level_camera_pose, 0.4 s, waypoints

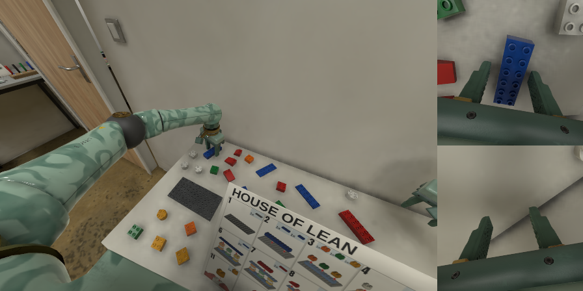R 601 451 162, 22 97 12, -50 0 87, 52. L -29 520 478, 0 100 1, -69 0 73, 52. Base. Camera 1301, 0 71 70, 100 0 0
R650613290522597512450500587052 L493630370500600501431500573052 B500500500

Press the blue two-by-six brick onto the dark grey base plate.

L493630370500600501431500572000
